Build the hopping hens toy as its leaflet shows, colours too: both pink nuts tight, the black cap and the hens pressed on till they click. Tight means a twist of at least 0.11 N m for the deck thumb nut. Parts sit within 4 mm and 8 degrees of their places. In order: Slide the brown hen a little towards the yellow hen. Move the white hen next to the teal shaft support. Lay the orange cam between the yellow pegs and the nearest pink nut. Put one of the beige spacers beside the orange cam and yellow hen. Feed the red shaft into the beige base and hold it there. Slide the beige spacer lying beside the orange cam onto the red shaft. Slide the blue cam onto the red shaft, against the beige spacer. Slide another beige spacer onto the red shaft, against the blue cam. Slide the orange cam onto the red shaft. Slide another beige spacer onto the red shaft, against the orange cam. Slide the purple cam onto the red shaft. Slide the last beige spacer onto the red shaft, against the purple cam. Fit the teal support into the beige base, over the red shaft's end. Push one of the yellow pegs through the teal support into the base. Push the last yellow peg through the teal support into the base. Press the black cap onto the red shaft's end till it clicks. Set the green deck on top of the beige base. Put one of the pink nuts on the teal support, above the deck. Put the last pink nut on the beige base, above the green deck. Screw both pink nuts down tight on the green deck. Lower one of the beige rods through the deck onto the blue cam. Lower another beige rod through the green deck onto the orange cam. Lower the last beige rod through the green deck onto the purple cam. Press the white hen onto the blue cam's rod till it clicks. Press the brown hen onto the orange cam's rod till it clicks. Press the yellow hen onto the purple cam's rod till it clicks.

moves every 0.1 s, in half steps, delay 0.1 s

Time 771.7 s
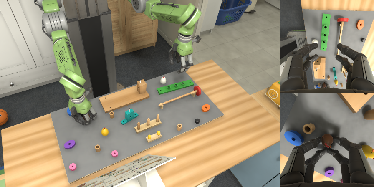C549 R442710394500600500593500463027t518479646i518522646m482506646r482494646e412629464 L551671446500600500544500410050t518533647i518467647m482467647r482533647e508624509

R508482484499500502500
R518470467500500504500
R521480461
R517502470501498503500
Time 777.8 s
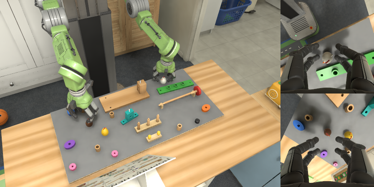C549 R446690386498600500593502463044t518470646i518530646m482529647r482471647e416622457 L537708464500597526600500499043t518529646i518470646m482471646r482529646e500634515

hold
hold
hold
Lt500495500i500505500m500505500r500495500
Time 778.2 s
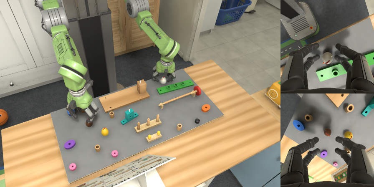C549 R446690386498600500593502463044t518470646i518530646m482529647r482471647e416622457 L537709464500596526600500499043t518529646i518470646m482471646r482529646e500634515

hold
Lt500495500
Lt500495500i500505500m500505500r500495500
Lt500495500i500504500m500504500r500496500
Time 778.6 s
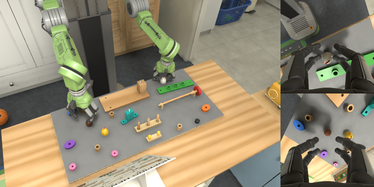C549 R446690386498600500593502463044t518470646i518530646m482529647r482471647e416622457 L537709464500597526600500499033t518524646i518475646m482475646r482525646e500634515

Lt500495500i500504500m500504500r500496500
Lt500495500i500504500m500505500r500499500
Lt500495500i500504500m500499500r500501500
Lt500495500i500504500m500499500
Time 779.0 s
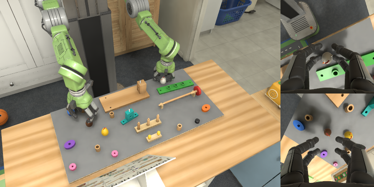C549 R446690386498600500593502463044t518470646i518530646m482529647r482471647e416622457 L537709464500597526600500499022t518517646i518480646m482478647r482523647e500634515

Lt500495500i500504500
Lt500496500i500504500
Lt500495500i500504500
Lt500496500i500504500
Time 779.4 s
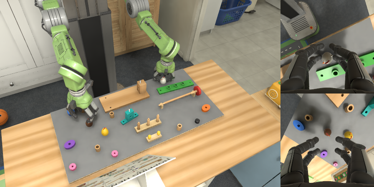C549 R446690386498600500593502463044t518470646i518530646m482529647r482471647e416622457 L537709464500597526600500499011t518512646i518484646m482477647r482523647e500634515

Lt500496500i500504500
Lt500495500i500504500
Li500505500
Li500505500
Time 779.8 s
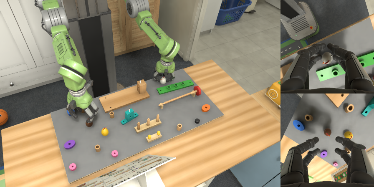C549 R446690386498600500593502463044t518470646i518530646m482529647r482471647e416622457 L537709464500597526600500499001t518506646i518489646m482477647r482524647e500634515

Li500505500
Li500505500
Lt500496499i500505498m500505499r500495499
Lt500499500i500503499m500503500r500498500
Li500504499m500502500
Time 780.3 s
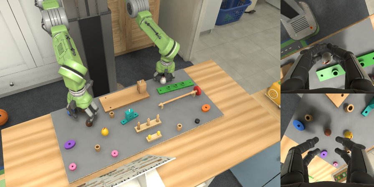C549 R446690386498600500593502463044t518470646i518530646m482529647r482471647e416622457 L537709464500597526600500499000t518505647i518492647m482478647r482523647e500634515

Lt500496498i500507498m500505499r500495499
Li500507497m500505498
Lt500495498i500508497m500506498r500494498
Lt500495498
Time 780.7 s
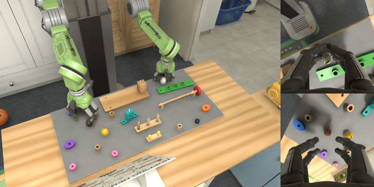C549 R446690386498600500593502463044t518470646i518530646m482529647r482471647e416622457 L537709464500597526600500499000t518505647i518493647m482479647r482522647e500634515

Li500507497
hold
Lt500496498r500495499
Li500506497
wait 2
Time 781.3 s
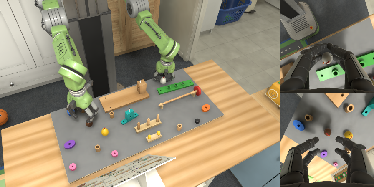C549 R446690386498600500593502463044t518470646i518530646m482529647r482471647e416622457 L537709464500597526600500499000t518505647i518493647m482479646r482522647e500634515

hold
Lt500497498
Li500505498
hold
hold
hold
hold
hold
hold
Lt500497499
hold
Li500504498
Lt500497498
hold
Lt500498498
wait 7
L496474494
L491448482
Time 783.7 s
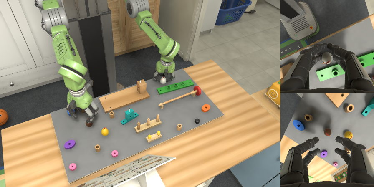C549 R446690386498600500593502463044t518470646i518530646m482529647r482471647e416622457 L537708464500596526600500499000t518506646i518493646m482479646r482522647e500634515

L481442457
L468454433500500500500
L459470414
L456488406
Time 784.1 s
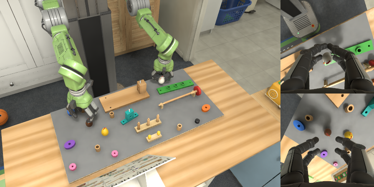C549 R446690386497600500593502463044t518470646i518530646m482529647r482471647e416622457 L532698454501597526600499499000t518506646i518493646m482479646r482522647e501629510

L454496402
L454498402498500499500
L455500405
L457504409
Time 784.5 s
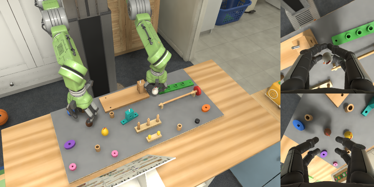C549 R446690386497600500593502463044t518470646i518530646m482529647r482471647e416622457 L522697433501596527600499499000t518506646i518493646m482479646r482522647e502625493

L463516420
L470530437
L482538463i500503498
L493536483
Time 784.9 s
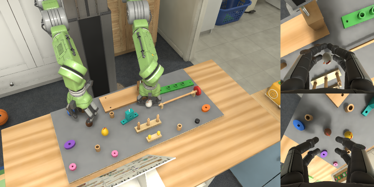C549 R446690386498600500593502463044t518470646i518530646m482529647r482471647e416622457 L515702418501596527600499499000t518506646i518493646m482479646r482522647e501621476

L499526497
L501512503
Re502498496 Le501518503
R499498502
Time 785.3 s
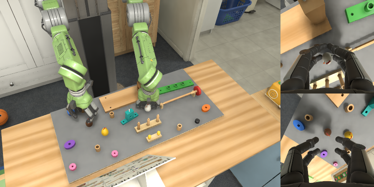C549 R446690386498600500593502463044t518470646i518530646m482529647r482471647e416622457 L515706416501597526600499499000t518506646i518493646m482479646r482522647e501622472

hold
L500498500
Lt500498499
hold
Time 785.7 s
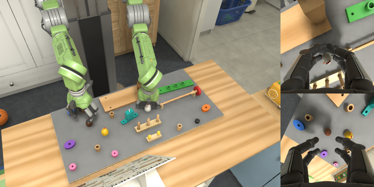C549 R446690386498600500593502463044t518470646i518530646m482529647r482471647e416622457 L515707416501597526600499499000t518506646i518493646m482479646r482522647e501624473

hold
hold
L500496504
hold
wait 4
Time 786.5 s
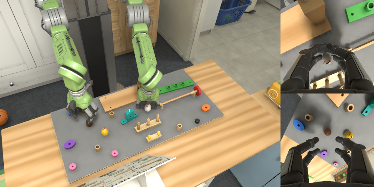C549 R446690386498600500593502463044t518470646i518530646m482529647r482471647e416622457 L515706416501597526600499499000t518506646i518493646m482479646r482522647e501624473

hold
L501502503499500497500
L501508503500500496500
L500510504501500494500
L498506504500500496500
L499504502499500497500
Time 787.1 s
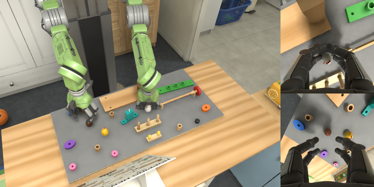C549 R446690386498600500593502463044t518470646i518530646m482529647r482471647e416622457 L515708416504596526600496499000t518506646i518493646m482479646r482522647e500624473

hold
hold
hold
hold
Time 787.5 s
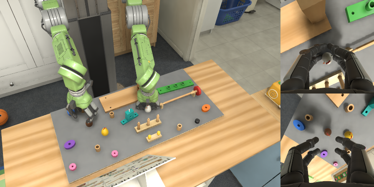C549 R446690386498600500593502463044t518470646i518530646m482529647r482471647e416622457 L515708416505596526600495499000t518506646i518493646m482479646r482522646e500625473

hold
Lt500499499i500503499m500504499
Lt500507501i500494501m500500499r500499500
Lt500519501i500481501m500495500r500505500
Lt500524501i500476501m500492500r500508500
Lm500492500r500508500
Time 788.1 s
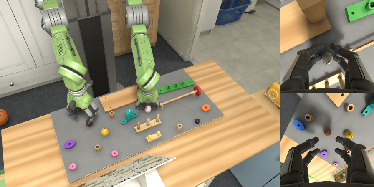C549 R446690386498600500593502463044t518470646i518530646m482529647r482471647e416622457 L515709416505596526600495499020t518519647i518483647m482477646r482524647e500625473

L498498504m500495500r500504500
Lt500502500
Li500499500
Lt500499500
Li500501500
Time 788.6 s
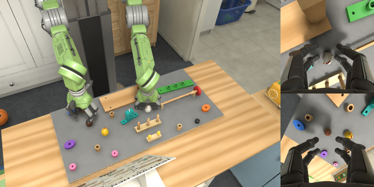C549 R446690386498600500593502463044t518470646i518530646m482529647r482471647e416622457 L515709416505596526600495499045t518530647i518469647m482470646r482529647e500625473

Lt500499500
Lt500499500
hold
R495496502 L501492503t500504500i500497499m500496500r500504500
R479488503 L501476503t500508500i500492499m500491500r500509500
R459480502501500498500 L501454503500498500500i500493500m500492500r500508500
R438472504 L505432504501490498500i500495500e504480502
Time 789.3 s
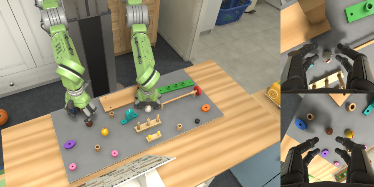C549 R443689386498600500593502464044t518470646i518530646m482529647r482471647e415621457 L515706416505597526600495499054t518535647i518465646m482465646r482534647e500624474

R427470505499500497500e471510515 L512426503503476499500e511476496
R425474504 L521444503506460501500
R435486502501500498500 L530466503509448504500
R456500499 L536480499509442504500
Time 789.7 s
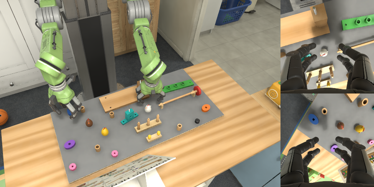C549 R428683387500600500593500464044t518470646i518530646m482529647r482471647e409622461 L518693417499596528598495520060t518538647i518462646m482462646r482538647e502620474

R475514501 L536488499507442503500
L535492501506442505500
L533494500505442507500
L535494501506442505500
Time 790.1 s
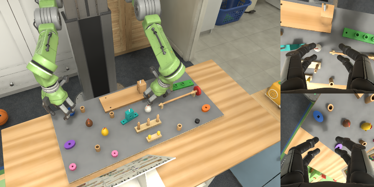C549 R424685386500600500593500464044t518470646i518530646m482529647r482471647e407623462 L524691416483594530581496558060t518538647i518462646m482462646r482538647e510611468

L535494501505442504500
L535498501504442506500
L538498500501442507500
L538498500501442507500
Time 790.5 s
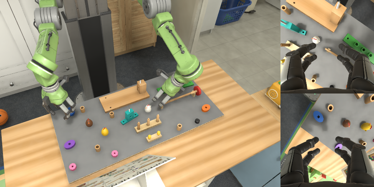C549 R424685386500600500593500464044t518470646i518530646m482529647r482471647e407623462 L531691415468592523551496586060t518538647i518462646m482462646r482538647e520607467

L537498502501442507500
L537498502501442507500
L539496503498442508500
L537498502498444508500
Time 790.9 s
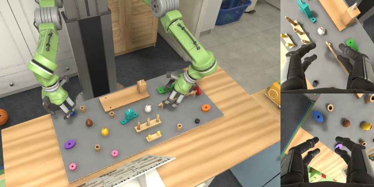C549 R424685386500600500593500464044t518470646i518530646m482529647r482471647e407623462 L539690414456590508511496599060t518538647i518462646m482462646r482538647e528607470

L539498503498444508500
L539498501497442507500
L539498503497442507500
L539498503495442506500
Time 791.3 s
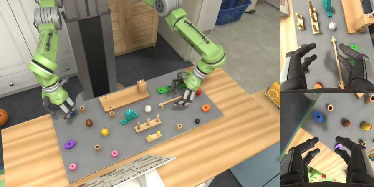C549 R424685386500600500593500464044t518470646i518530646m482529647r482471647e407623462 L548690413452587487470497595060t518538647i518462646m482462646r482538647e532610478

L539498503495442506500
L538498505495442506500
L538498505493442505500
L539498503494442504500
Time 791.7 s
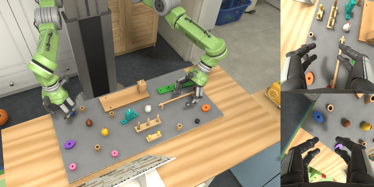C549 R424685386500600500593500464044t518470646i518530646m482529647r482471647e407623462 L556690413458584465434498575060t518538647i518462646m482462646r482538647e532615488

L539498503494442504500
L539498503492442503500
L538500505490442502500
L537498507491442500500
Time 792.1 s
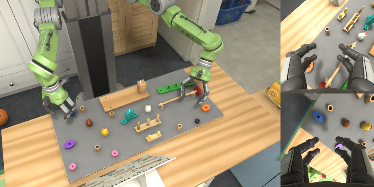C549 R424685386500600500593500464044t518470646i518530646m482529647r482471647e407623462 L565690413475581447409498541060t518538647i518462646m482462646r482538647e528619497

L537498507491442500500
L538498505491442500500
L538502505492442498500
L536504504492442498500
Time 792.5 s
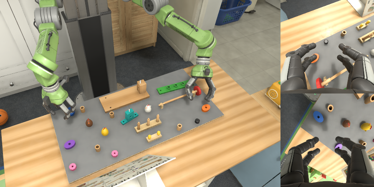C549 R424685387500600500593500464044t518470646i518530646m482529647r482471647e407623462 L574689413499577436400499501060t518538647i518462646m482462646r482538647e521623505

L535508506493442497500
L536514504493442497500
L535524506494442495500
L533542505494444495500
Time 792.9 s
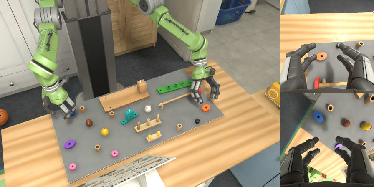C549 R424685386500600500593500464044t518470646i518530646m482529647r482471647e407623462 L583692414526574438408499460060t518538647i518462646m482462646r482538647e516625508

L527552504495454493500
L514552502498472495500
L504542502499488497500
L501526503
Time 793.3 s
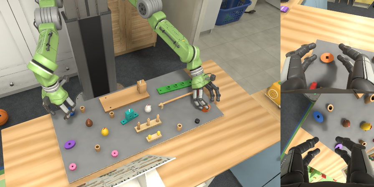C549 R424685386500600500593500464044t518470646i518530646m482529647r482471647e407623462 L588702414544571445423500437060t518538647i518462646m482462646r482538647e515628505

L498512504
hold
hold
hold
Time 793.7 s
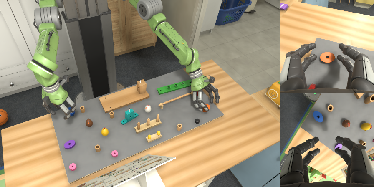C549 R424685386500600500593500464044t518470646i518530646m482529647r482471647e407623462 L588704415545571445423500436060t518538647i518462646m482462646r482538647e515629504

hold
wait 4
L498510499500498500500
Re501498498 L498520499e502516492
L498520499500498500500
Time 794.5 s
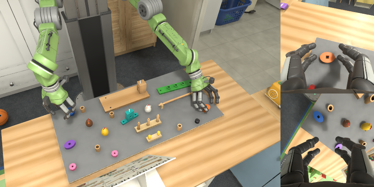C549 R424685386500600500593500464044t518470646i518530646m482529647r482471647e407623462 L588706414545571446423500436060t518538647i518462646m482462646r482538647e515630503

L500512500
hold
L498502504
hold
hold
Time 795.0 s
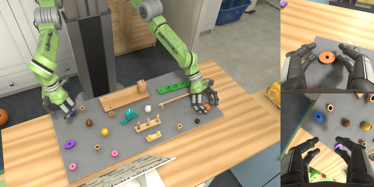C549 R424685386500600500593500464044t518470646i518530646m482529647r482471647e407623462 L588708414546571446424500435060t518538647i518462646m482462646r482538647e515632503

Lt500494500i500506500m500505500r500494500
Lt500489500i500511500m500511500r500489500
Lt500497500i500504500m500505500r500495500
Lt500493498i500511498m500513498r500487498
Lt500487497i500518496m500519496r500479495
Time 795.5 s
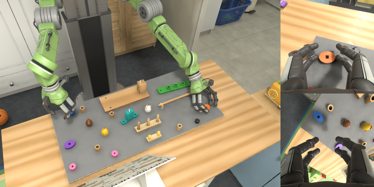C549 R424685386500600500593500464044t518470646i518530646m482529647r482471647e407623462 L588708414546571446424500435045t518530647i518469647m482468646r482533647e515632503

Lt500485496i500521494m500522494r500477494
Li500514496m500520495
Lt500507503i500490504m500502501r500496501
Li500485505m500503501r500496500
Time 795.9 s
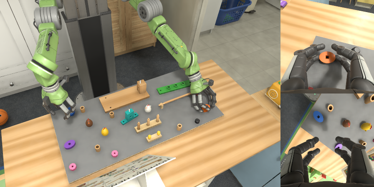C549 R424685386500600500593500464044t518470646i518530646m482529647r482471647e407623462 L588708414546571446424500435013t518517643i518488641m482471646r482530646e515632503

Lr500495500
Lm500505500r500494499
Lt500501500r500493499
Lm500506500r500492499
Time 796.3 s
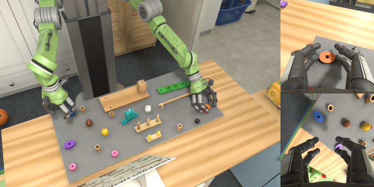C549 R424685386500600500593500464044t518470646i518530646m482529647r482471647e407623462 L588708414546571446424500435037t518526647i518474646m482470647r482531647e515632503

L497488501r500491499
L496462500m500507499
L485434490m500508498r500490498
L463422480498502499500m500509498
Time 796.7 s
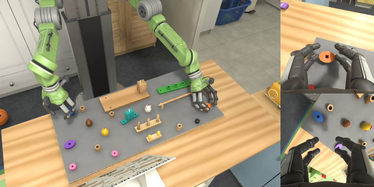C549 R424685386500600500593500464044t518470646i518530646m482529647r482471647e407623462 L588703414546571446424500435037t518527647i518474646m482470648r482529647e515631504

L438434468499506497500m500510498r500490498
L418458454501508498500r500489498
L406482446500508500500m500511497
L403494442500508500500m500512497r500489497
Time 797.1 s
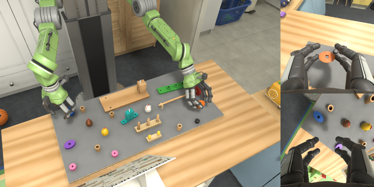C549 R424685387500600500593500463044t518470646i518530646m482529647r482471647e407623462 L574692406544570444421501438037t518527647i518474646m482470648r482529647e509627505

L404498445500508500500m500513496r500488497
L403498447500508500500
L403500449499508502500m500514496r500487497
L403498447499508502500
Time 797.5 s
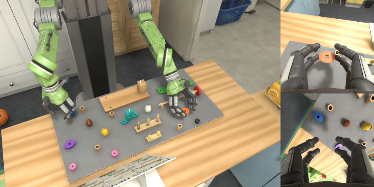C549 R424685386500600500593500464044t518470646i518530646m482529647r482471647e407623462 L554692394541571442418501442037t518527647i518474646m482470647r482529647e503627501

L403496447500508500500m500515496r500486496
L403498447500508500500
L403500447500508500500m500516496r500485496
L403498447500508500500
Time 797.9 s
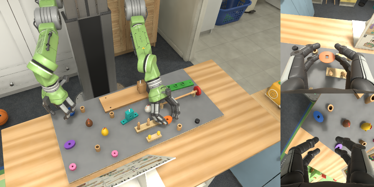C549 R424685386500600500593500464044t518470646i518530646m482529647r482471647e407623462 L533692383538570440415501447037t518527647i518474646m482470647r482529647e497628495

L403498447497508501500m500517496r500484496
L403498447497508501500
L403502447500508500500m500518495r500483495
L405504448500508500500m500519495
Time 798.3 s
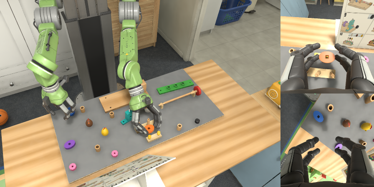C549 R424685386500600500593500464044t518470646i518530646m482529647r482471647e407623462 L513692371535570438413501451037t518527647i518474646m482470647r482529647e491627486

L415522455500508500500r500482495
L431548464499506502500m500520495
L455560478499504502500r500482495
L479554492m500521495r500481495
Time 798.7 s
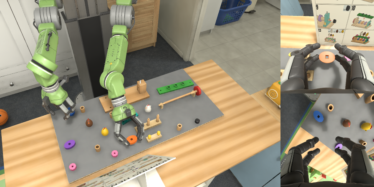C549 R424685386500600500593500464044t518470646i518530646m482529647r482471647e407623462 L496699362533570437411501455037t518527647i518474646m482471647r482529647e484625474

L496536500m500521494
L502518505m500522494r500480494
L503504504
L502500505500502500500m500523494
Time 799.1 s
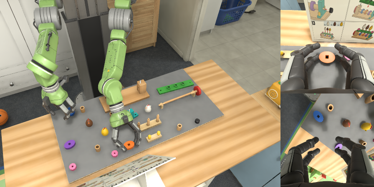C549 R424685386500600500593500464044t518470646i518530646m482529647r482471647e407623462 L495706361532570436410501455037t518527647i518474646m482471647r482529647e482627470

Lm500523493r500479494
hold
Lm500524493r500478493
hold
Lm500525492r500477493
L502498505
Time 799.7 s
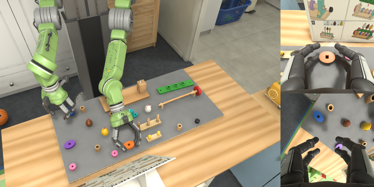C549 R424685386500600500593500464044t518470646i518530646m482529647r482471647e407623462 L495706361532570436410501456037t518527647i518474646m482471647r482529647e482627470

hold
Lm500526492r500476493
hold
Lm500527491r500475492
L503498504
L503502504
L503506504m500528491r500474492e502508501
L502506505497500501500m500528490e501512503
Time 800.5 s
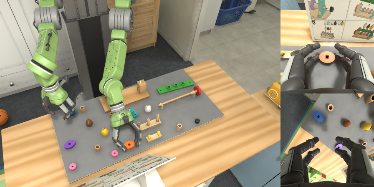C549 R424685386500600500593500464044t518470646i518530646m482529647r482471647e407623462 L495707361532570436410501456037t518527647i518474646m482471647r482529647e482627470

Lr500473491e501512503
L501496503m500529490
hold
Lr500472491
